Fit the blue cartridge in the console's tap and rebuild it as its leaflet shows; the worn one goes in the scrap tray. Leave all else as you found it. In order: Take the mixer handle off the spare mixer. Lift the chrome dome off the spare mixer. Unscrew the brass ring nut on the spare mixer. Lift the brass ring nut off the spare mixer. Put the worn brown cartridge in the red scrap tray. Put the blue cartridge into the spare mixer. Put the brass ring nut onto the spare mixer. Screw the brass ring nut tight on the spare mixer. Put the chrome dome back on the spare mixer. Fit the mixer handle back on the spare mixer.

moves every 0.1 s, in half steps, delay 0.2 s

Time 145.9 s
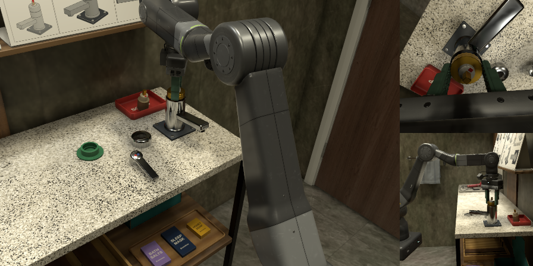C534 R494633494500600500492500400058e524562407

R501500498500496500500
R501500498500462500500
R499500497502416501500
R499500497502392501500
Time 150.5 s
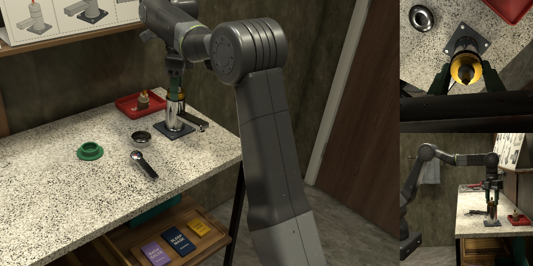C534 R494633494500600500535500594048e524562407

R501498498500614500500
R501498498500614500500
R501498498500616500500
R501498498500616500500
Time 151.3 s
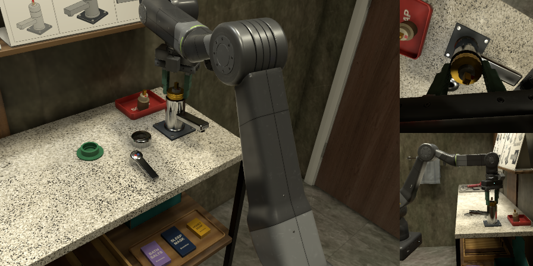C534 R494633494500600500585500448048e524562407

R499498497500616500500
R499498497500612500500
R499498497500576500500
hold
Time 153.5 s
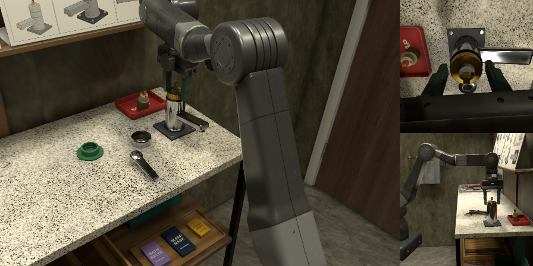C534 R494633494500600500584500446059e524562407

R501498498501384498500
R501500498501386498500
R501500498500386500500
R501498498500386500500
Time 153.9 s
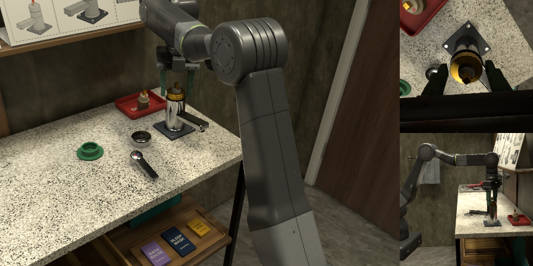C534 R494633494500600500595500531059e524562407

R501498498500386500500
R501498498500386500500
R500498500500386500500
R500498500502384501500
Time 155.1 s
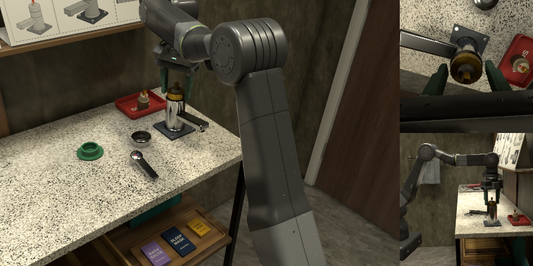C534 R494633494500600500402500520059e524562407

hold
hold
R501500498500500500460
R501500498500500500460
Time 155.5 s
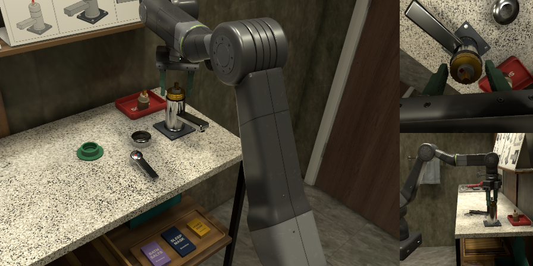C534 R494633494500600500400500497059e524562407

R501498498500500500460
hold
R500498500502500501490
R500498500502500501490
R500498500500518500490
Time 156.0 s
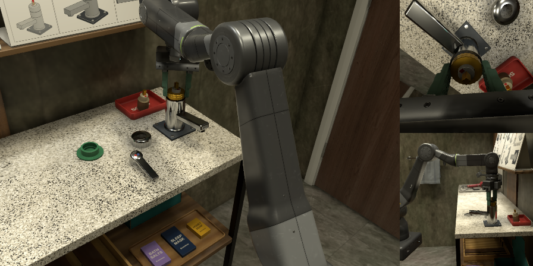C534 R494633494500600500400500497047e524562407

R500498500500562500500
R500498500500600500500
R501498498500614500500
R501498498500616500500
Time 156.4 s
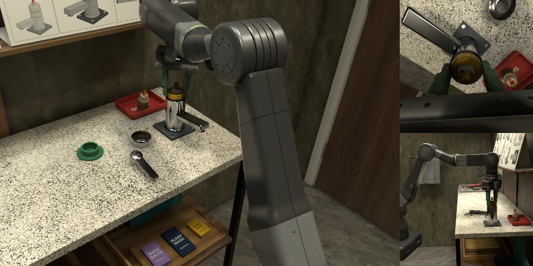C534 R494633494500600500404500528047e524562407

R501498498500616500500
R501498498500614500500
R501498498500614500500
R501498498500616500500
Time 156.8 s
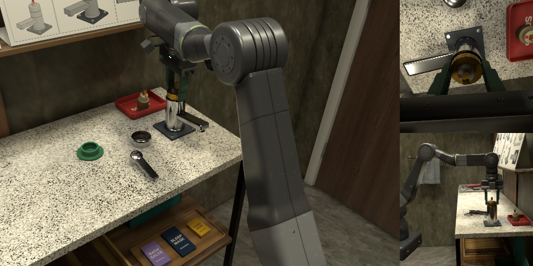C534 R494633494500600500461500592047e524562407

R501498498500616500500
R501498498499614502500
R501498498499614502500
R501498498499616502500
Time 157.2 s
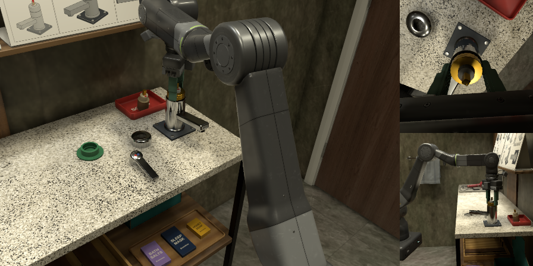C534 R494633494500600500546500589047e524562407

R502498496499616502500
R502498496499614502500
R502498496499614502500
R499498497499614502500
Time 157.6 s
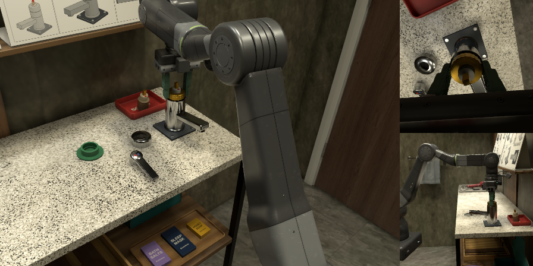C534 R494633494501600500598499522047e524562407

R499498497499614502500
R499498497501616503500
R499498497501616503500
R499498497501614503500
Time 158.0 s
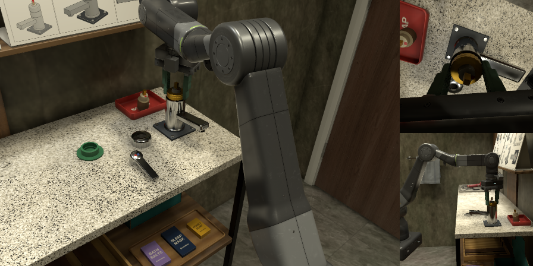C534 R494633494501600500579499439047e524562408

R499498497501614503500
R499498497502596501500
R499498497502552501500
hold
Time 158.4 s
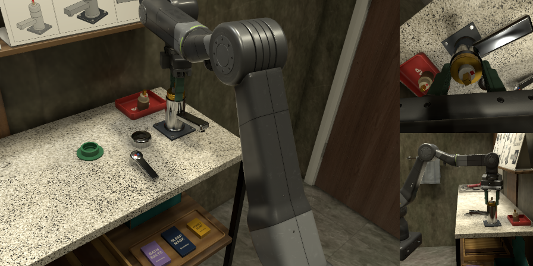C534 R494633494500600500506500400047e524562408

R499498497502502501500
hold
hold
R501498498500500500500
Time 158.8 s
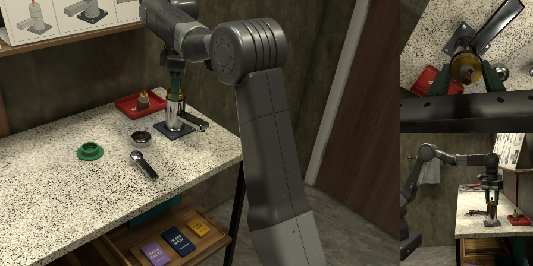C534 R494633494500600500491500400047e524562408

hold
hold
hold
R499498497500500500512
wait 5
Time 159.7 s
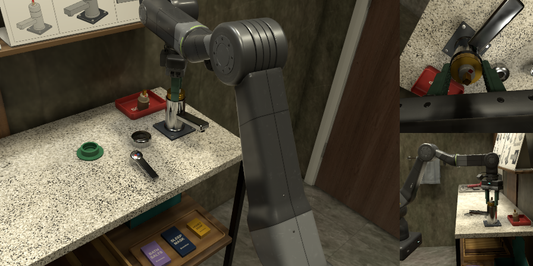C534 R494633494500600500491500400059e524562408

R503498499500488500500
R501498498502444501500
R501498498502404501500
R501498498500388500500
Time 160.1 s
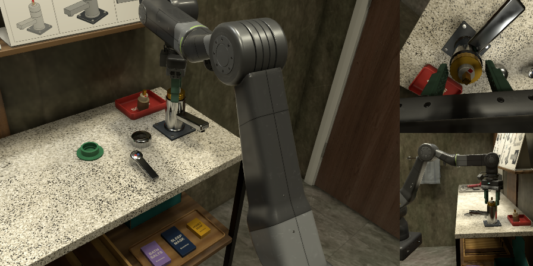C534 R494633494500600500510500400059e524562407

R500498500500386500500
R501500498500386500500
R501500498500386500500
R501498498500386500500
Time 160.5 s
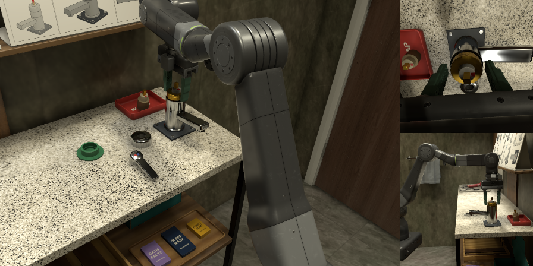C534 R494633494500600500582500443059e524562407

R501498498500384500500
R501498498500384500500
R501498498500386500500
R501498498502386501500
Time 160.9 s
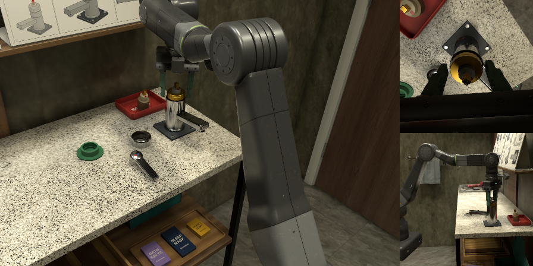C534 R494633494500600500596500527059e524562408

R501498498502386501500
R501498498501386498500
R501500498501386498500
R501500498500384500500
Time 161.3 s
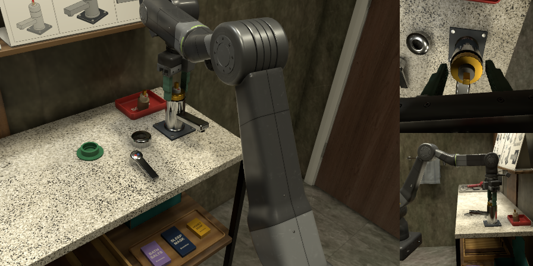C534 R494633494500600500542500591059e524562407

R501498498500384500500
R501498498502386501500
R501498498502386501500
R501498498500386500500
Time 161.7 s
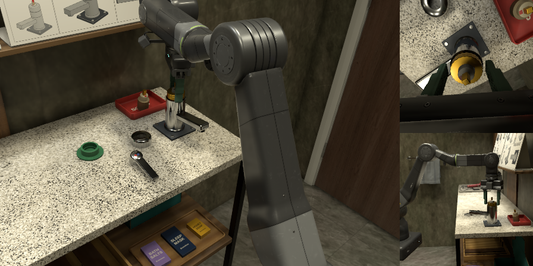C534 R494633494500600500456500590059e524562407

R501498498500386500500
R501498498500386500500
R501498498502396501500
R500500500502438501500
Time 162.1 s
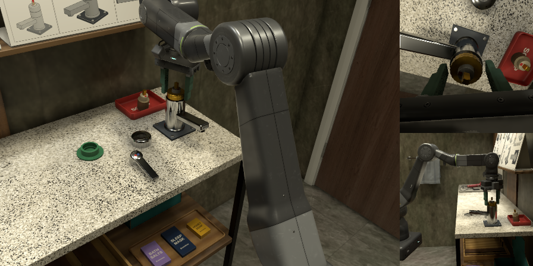C534 R494633494500600500403500524059e524562408

hold
R501498498500498500500
hold
R501498498500500500460
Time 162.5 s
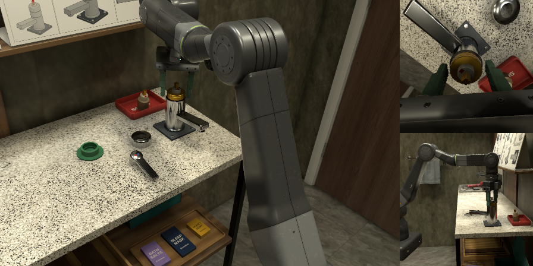C534 R494633494500600500400500497059e524562407

R501498498500500500460
R501498498500500500460
hold
R501498498500500500460
R501498498500500500490
R501498498500512500490
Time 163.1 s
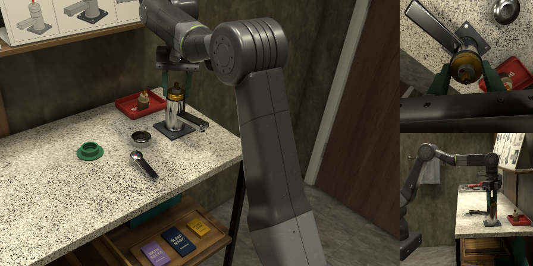C534 R494633494500600500400500497048e524562407

R501498498500554500490
R501500498500596500500
R501500498500612500500
R501500498500614500500
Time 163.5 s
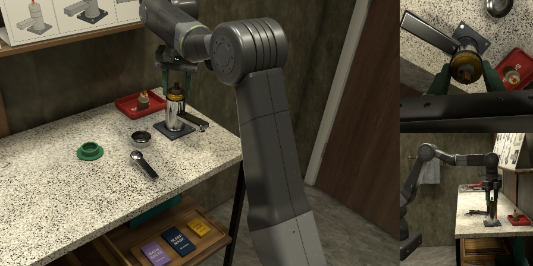C534 R494633494500600500406500535048e524562407

R501500498500616500500
R501500498500616500500
R501500498500614500500
R501498498500614500500
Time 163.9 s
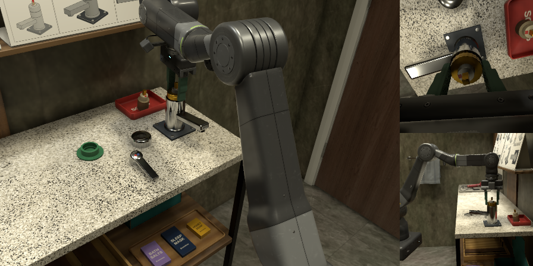C534 R494633494500600500467500595048e524562407

R501498498499616502500
R501498498499616502500
R501498498500616500500
R501498498500616500500
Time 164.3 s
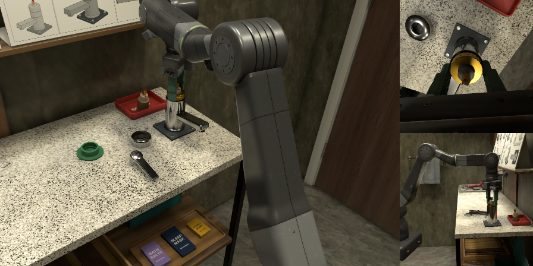C534 R494633494500600500552500585048e524562407

R501498498499614502500
R501498498499614502500
R501498498499616502500
R501498498499616502500
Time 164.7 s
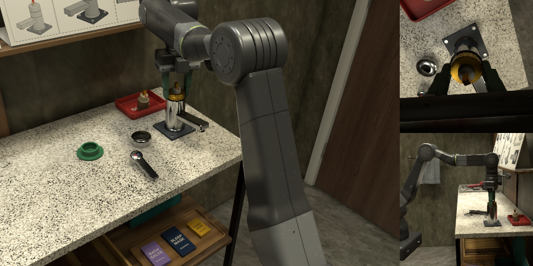C534 R494634494500600500599500515048e524562407

R499498497499616502500
R499498497499616502500
R501498498501614503500
R501498498502604501500
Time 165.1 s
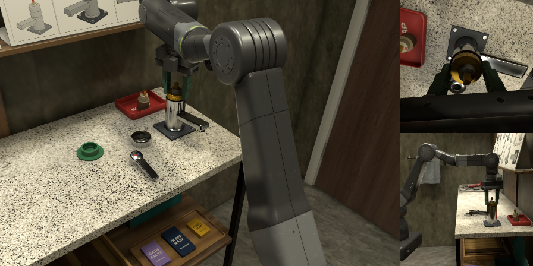C534 R494634494500600500574500432048e524562408

R501498498502562501500
hold
hold
R501498498500504500500
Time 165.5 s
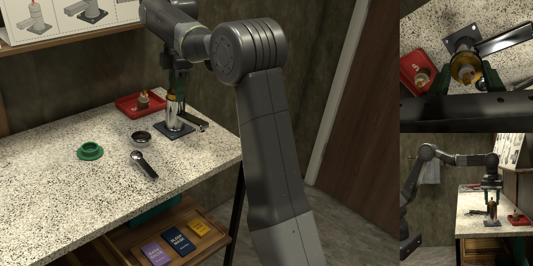C534 R494634494500600500534500406048e524562408

R499498497500516500500
R499498497500530500500
R501498498500536500500
R501498498500538500500
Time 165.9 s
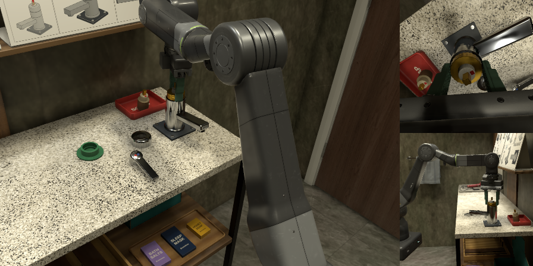C534 R494634494500600500523500403048e524562407

R503498499500538500500
R503498499500536500500
R502498496500524500500
R501498498502512501500
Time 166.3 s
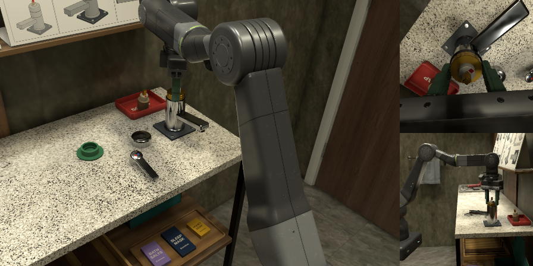C534 R494634494500600500497500400048e524562408

hold
R501498498500504500500
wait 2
R501498498500504500516
hold
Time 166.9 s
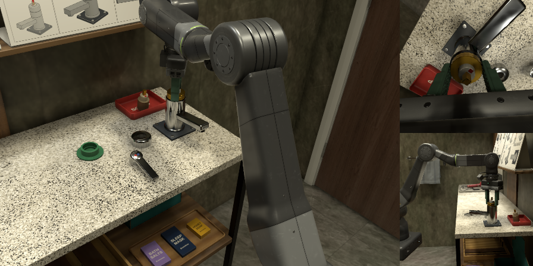C534 R494634494500600500493500400048e524562407

hold
hold
hold
hold
hold
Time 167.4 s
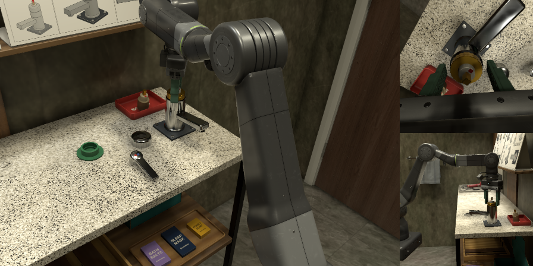C534 R494634494500600500492500400064e524562407

hold
R499466497500496500509
R497440494501488498500
R489452483501462494500
R481480472501432489500
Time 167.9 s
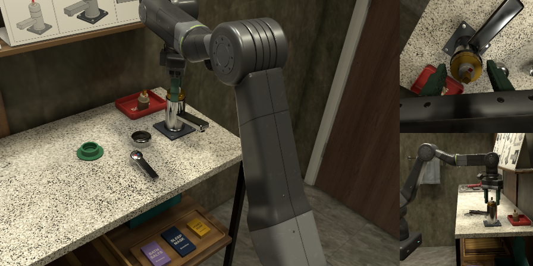C534 R493629494500600500494500400064e524562406

R476494469503418486500
R476498469505416487500
R475498471508416489500
R474498468510416490500
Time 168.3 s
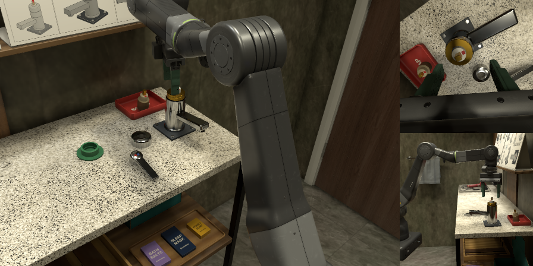C534 R489625489508600504544500410073e522559401

R473498470512416490500
R472498472511416492500
R470496471512414495500
R469500470514414499500
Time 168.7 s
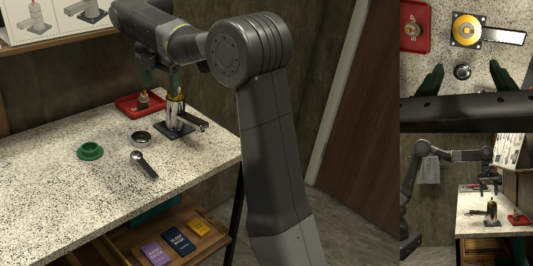C534 R483624482509598518589500455073e523554391

R469510470515416501500
R469526472513418500500
R478558482511430501500
R488586489509444505500
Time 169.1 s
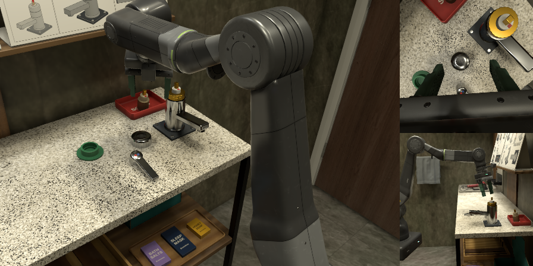C534 R476626476494595529598500518073e528550382

R496584495507462504500
R499562497504478502500
R499532497502488501500
R501508498
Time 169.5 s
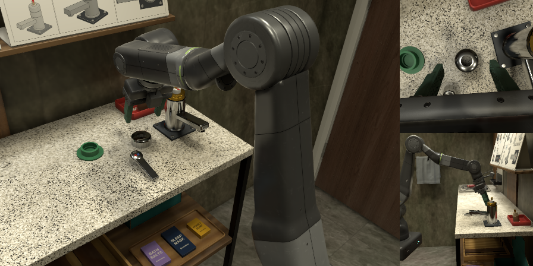C534 R473643474481593530585500553073e527551384

hold
hold
R498520504
R495542509
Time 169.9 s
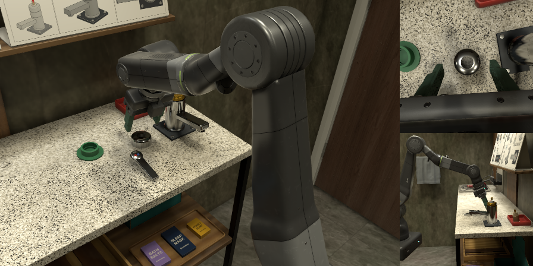C534 R473646474480593530583500556073e527551384

R496550507
R501544503
R502536501
R501526498
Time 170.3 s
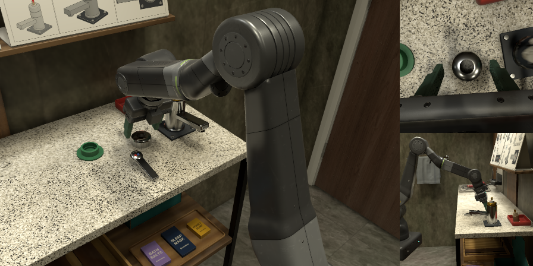C534 R472655475480593530583500556073e523554389

R501512498
hold
hold
R501498498
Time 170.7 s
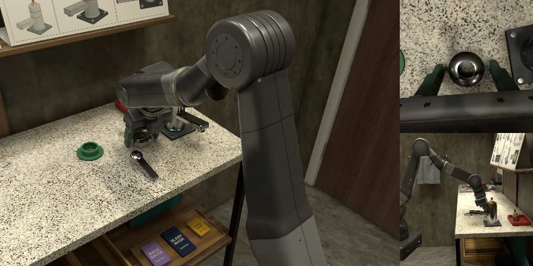C534 R472659476480593530583500556073e522554390

R501498498500500500460
R501498498500500500460
R501498498500500500460
hold
R501498498500500500460
R503498499499500502490
R503498499499500502490
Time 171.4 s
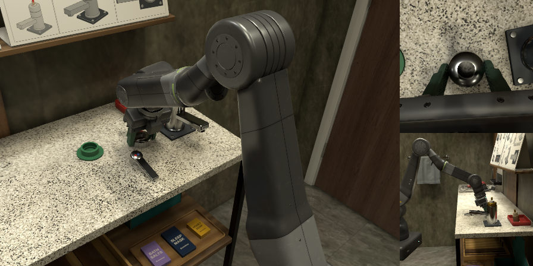C534 R472659475480593530583500556054e522555390

R501498498500500500490
hold
hold
hold
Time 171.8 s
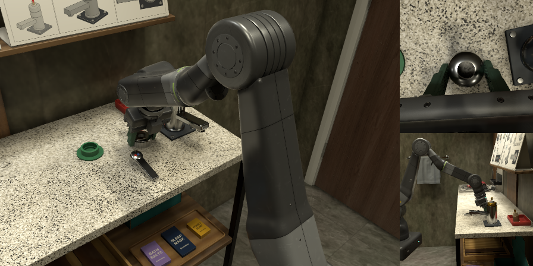C534 R472659475480593530583500556054e522555390

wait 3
R503472499
R504446500
R511428506500502500500
R516418513500504500500
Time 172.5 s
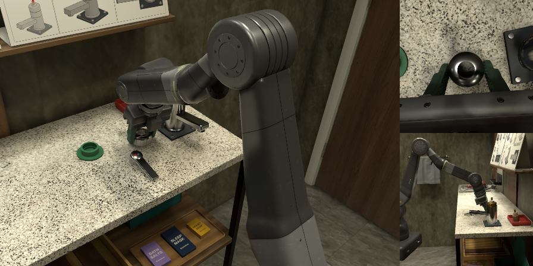C534 R472654476480593530583500556054e524553388

R522400518500506500500
R527386521500508500500
R532382526500508500500
R536386530500508500500
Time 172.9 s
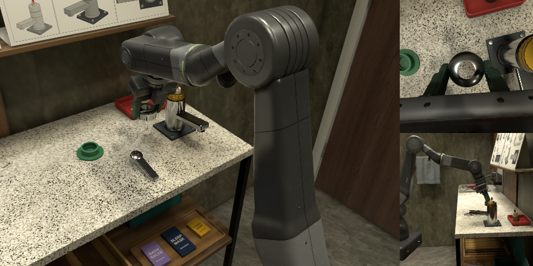C534 R476632479481593530585500553054e530550384

R552406543500512500500
R566434555500516500500
R561482551500516500500
R547526539501512498500
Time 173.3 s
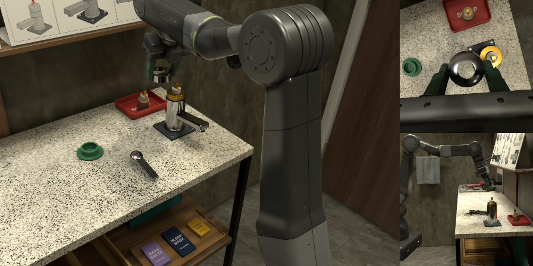C534 R487612489483593532589501545054e533550386

R525554520
R509562505
R501554498
R501538498
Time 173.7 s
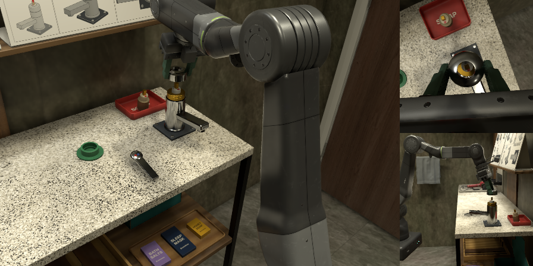C534 R494622495486593533592500540054e533551390

R501520498
hold
hold
hold
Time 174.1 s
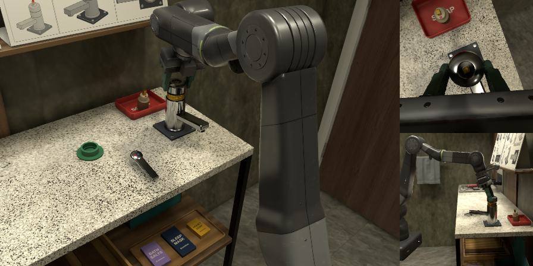C534 R494627495486593533592500540054e533552391

R501504498
R501508498502500501500
R501510498
R501506498
R501504498
